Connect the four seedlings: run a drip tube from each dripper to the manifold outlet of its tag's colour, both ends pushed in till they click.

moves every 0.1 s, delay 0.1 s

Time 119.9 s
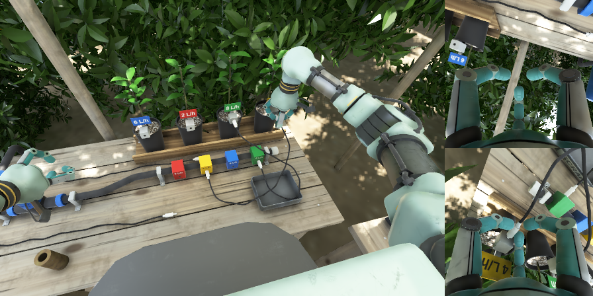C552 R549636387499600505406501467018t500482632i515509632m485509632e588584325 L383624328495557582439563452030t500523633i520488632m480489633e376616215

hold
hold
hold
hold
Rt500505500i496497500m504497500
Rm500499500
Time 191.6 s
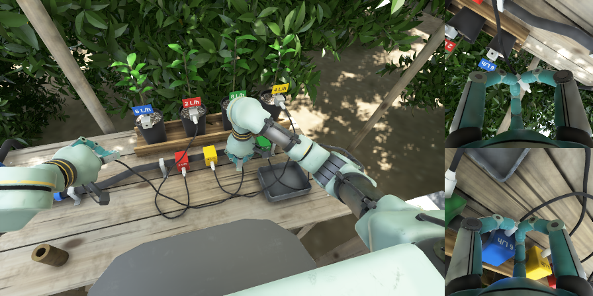C551 R512654353500600499411500455004t500483633i506504633m496505633e568613317 L419611330496563577461570440006t500513631i508493631m497491631e373608248

hold
Ri472483467
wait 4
R496498505501499500500t500523482i473484469m524483469 L499501503497502501500
R499499500500500500500t500514489i484491483m513489483 L501501505495505502500
R500499499t500501497i503502496m494500496 L504501507491510505500
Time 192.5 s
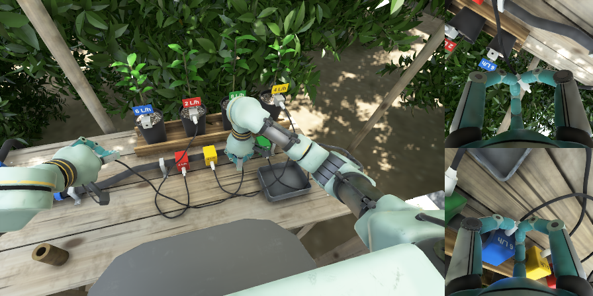C551 R512654353500600500411500455004t500483633i506504633m496505633e569613317 L419611330496564577460569440006t500513631i508493631m497491631e373608249

R500498498t500494500i514508499m484506499 L507500508489514507500
R500492496t500493501m483507500 L511499508487517508500
R502484490m483507501 L513499507486519509500
R504469484t500497500m488504501e519472515 L514498507485519510500
R508457480501500501500t500500499m495502501 L515498507485520510500
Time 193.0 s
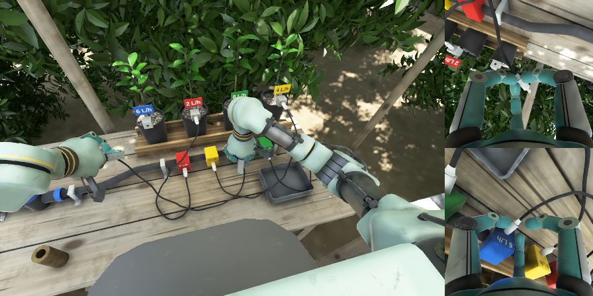C552 R514652350500600499411500454031t500476633i519511632m479512632e573610316 L424612331503575566443556440006t500513631i508493631m497491631e373600256

R514448482503504504500m502499501 L515499508484519510500
R522445488506509508500t500501500m504498500 L515500509484519509500
R527450498509513511500m504498500 L515501510484519510500
R530458506511515514500e542489485 L516501510484520510500
R531465511512516515500e539500478 L516502511485520510500
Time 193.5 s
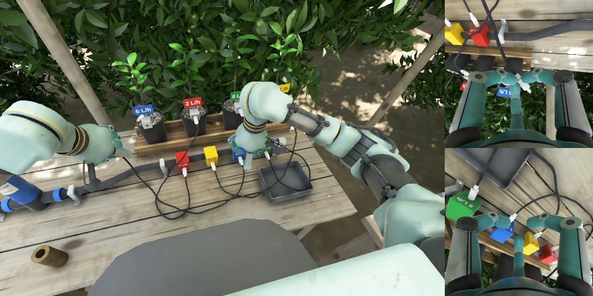C552 R519633346493599507408496462031t500476633i520512632m479512632e588597319 L429613335507588548422535447006t500513631i508493631m497491631e376591269

R531470514512517515500e536506474 L517503511485520509500
R531473516513518515500 L518505512485519509500
R531475516513518515500 L518506512485519510500
R530477516513518515500 L519507513485519510500e531488537
R530479516513517515500 L519508515485519510500
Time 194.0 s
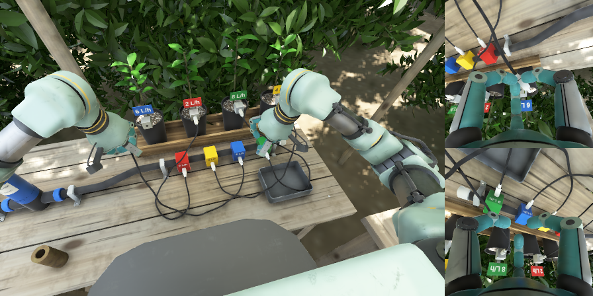C552 R530623352477594526403481482030t500477633i520512632m480511633e602599308 L435616339505596527408515465006t500513631i508493631m497491631e383585282

R530482516513517515500 L517511519486518509500
R530484516513517515500e518520465 L514513525487516508500
R530487516513517515500 L507515529491512506500
R529489515514518515500 L501515530495507504500
R528492515514518515500 L497514525
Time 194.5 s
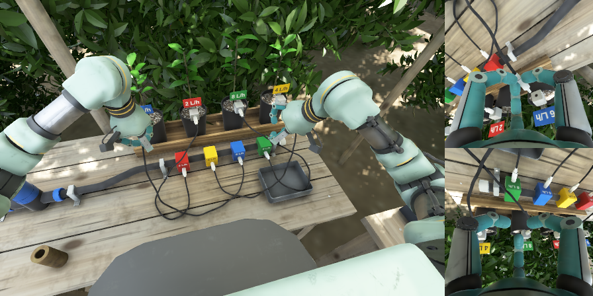C552 R540616359468583545406465497030t500477633i520512632m480511633e608603298 L440620346499599510401501483006t500513631i508493631m497491631e394583292

R528493515514518515500 L495510518499501501500
R526494514513516514500e494531466 L496506511
R525495513512515513500e490531470 L498502506
R522496511510513511500e487528476 L499500502501500500500
R519497509508512510500 L499499500
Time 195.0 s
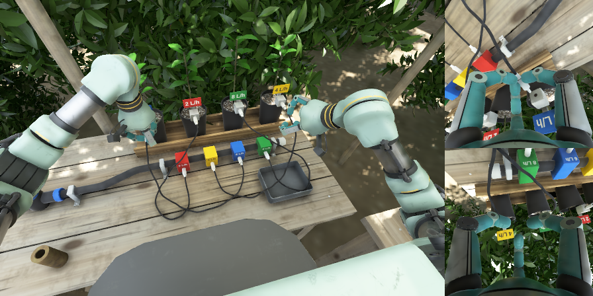C552 R550614365465567566416447510030t500477633i520512632m480511633e609614284 L439624354497600508401498486006t500513631i508493631m497491631e400586295

R514497507506509507500 L499499499
R510497505505507505500
hold
hold
hold
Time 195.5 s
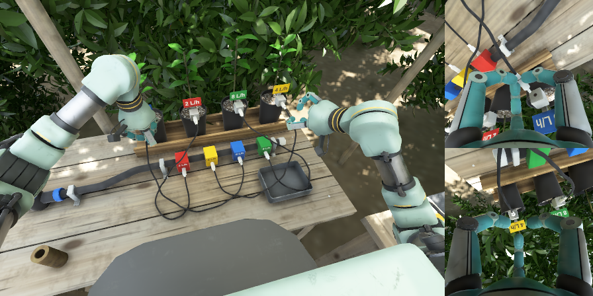C552 R556613369467558575423438515030t500477633i520512632m480511633e606621277 L439624354497600509401499486006t500513631i508493631m497491631e400586295

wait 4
R498498498 L498498498
R497498498
hold
hold
hold
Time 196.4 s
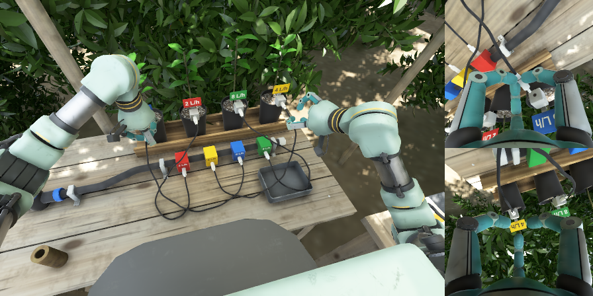C552 R556613369468557575423437515030t500477633i520512632m480511633e606621277 L439624354497600509401499486006t500513631i508493631m497491631e400586295

hold
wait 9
L499500504498499499500
L498501509496498499500
L497501513495498498500
L498501514
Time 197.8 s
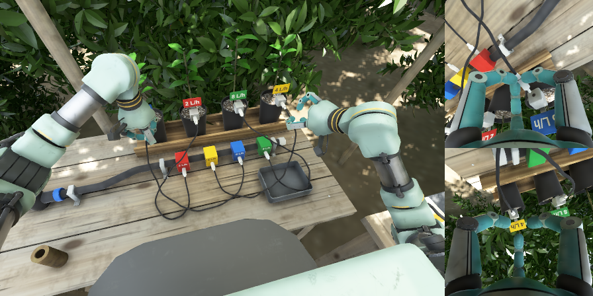C552 R556613369468557575423438515030t500477633i520512632m480511633e606621277 L439625356498600505401499485006t500513631i508493631m497491631e402585297

L497501512498499499500e515502507
L498502509
L498502507
L497500507
L498499507
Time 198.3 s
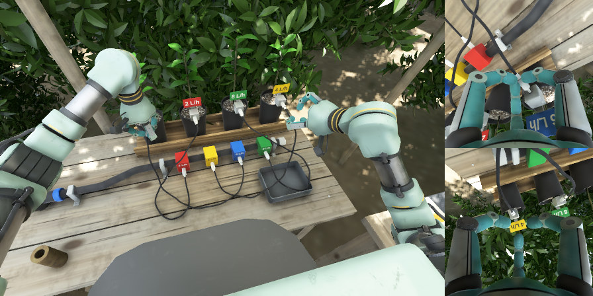C552 R556613369468557575423438515030t500477633i520512632m480511633e606621277 L438626360499600503401500484006t500513631i508493631m497491631e406586298

L497498507
L497498506t500482487i480514479m515516480
Lt500480485i478515476m517518477
Lt500478484i476516473m519519474
L498499503
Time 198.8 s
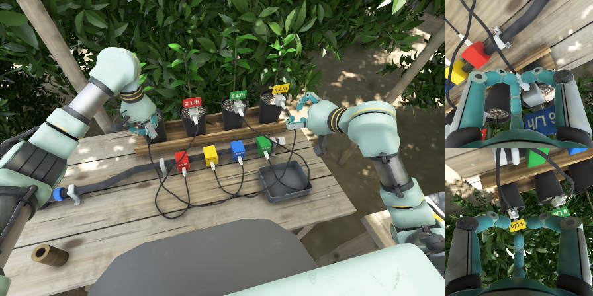C552 R556612370468557575423437515030t500477633i520512632m480511633e605621279 L438626362499600503401500484006t500513631i508493631m497491631e407586300

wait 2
L499497505500504500500
L500494508500508500500
L500492510500512500500
L501491512500513500500
L501492513501511500500
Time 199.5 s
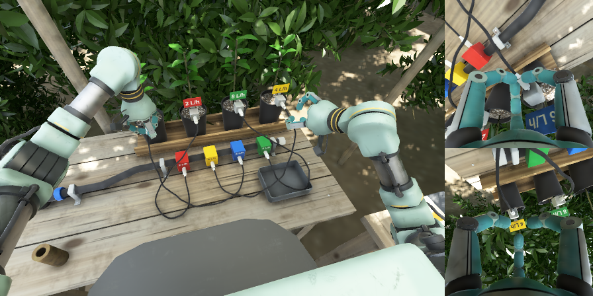C552 R556612370468557575423438514030t500477633i520512632m480511633e605621279 L438625364500600503400500491006t500513632i508493632m498491631e409585302

L501492513t500477482i475517472
L501494510
hold
Lt500476481i475517472m519519473
hold
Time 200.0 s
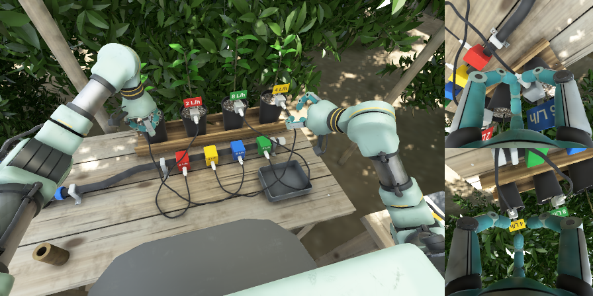C551 R556612371468557576423438514030t500477633i520512632m480511633e605621280 L438625366500600503400500497007t500514633i508493632m498491631e410585303

hold
L500497504500501500500t500479484i478515476m518515477
L499498499500500500500t500494495i493507493m503505493
L499499498t500513502i514494504m482493504
L500498498t500522504i523489505m473488505
L500493494t500523505i526488506m474491507
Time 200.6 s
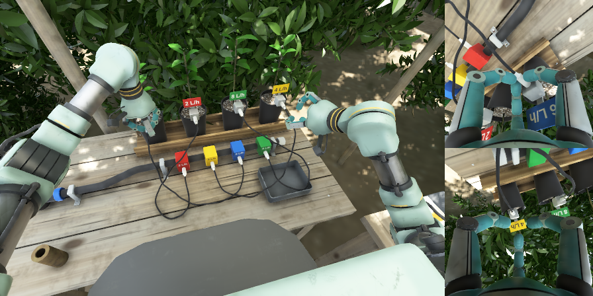C552 R556613370468557575423438515030t500477633i520512632m480511633e605621278 L438625364500600503400500497018t500520634i513491633m490489632e409585301

L501483487t500512502i516492503m484495503
L502468480t500503501i505497501m493499501
L503457474500499500500t500499500
L496455466500494500500i499501500e466459493
L489462457500487500500
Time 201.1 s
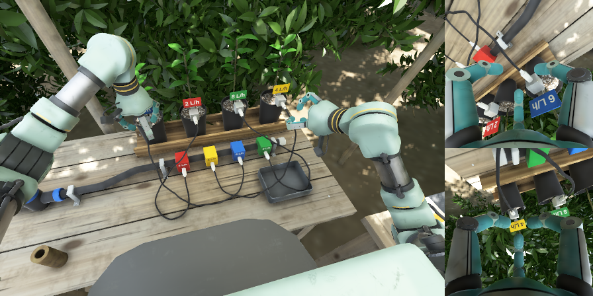C552 R556612369468557575423438515030t500477633i520512632m480511633e606621278 L439616359500600504400500497057t500536637i532481638m469482637e404580300

L479477451500480501500
L473491448500476501500i499500500
L469501449500474501500
L468505450501473501500
L468507451501473501500
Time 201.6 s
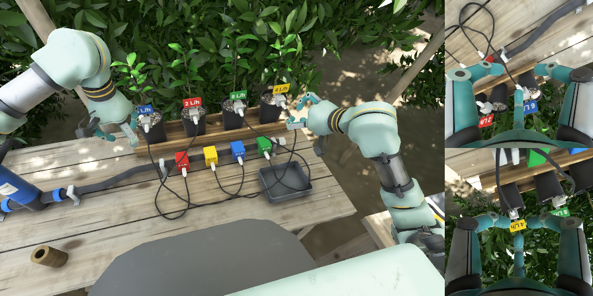C552 R556613369468557575423437515030t500477633i520512632m480511633e606621277 L429610339497600505405499467056t500536637i531482638m469482637e383568288

L469507451501473501500e463496462
L469508452501473501500e466498461
L469508452501473501500e468497460
L468508452501473501500e470498458
L468508452501473501500
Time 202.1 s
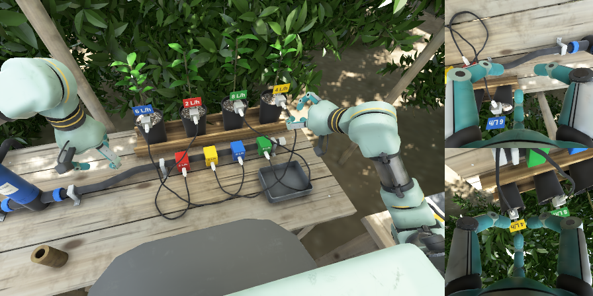C552 R556613369468557575423438515030t500477633i520512632m480511633e606621278 L419613323494600505421498439056t500536637i531482638m469482637e372566276

L469508451501473501500
L469508452501473502500
L469509452501473502500
L469509452501474501500
L469509452501474501500e481501447
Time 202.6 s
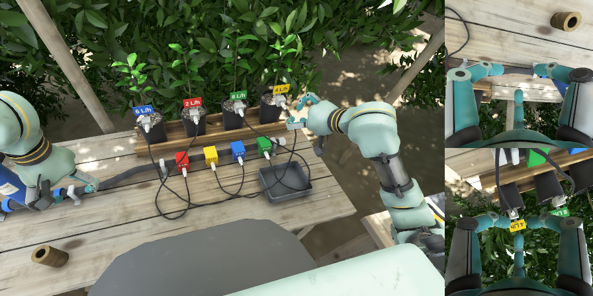C552 R556613369468557575423438515030t500477633i520512632m480511633e606621278 L405617304490599504450498413056t500536637i531482638m469482637e360565254

L469509452501474501500e485502448
L469510452501473502500
L469510453501473502500
L471513455501475502500
L474516459501477501500
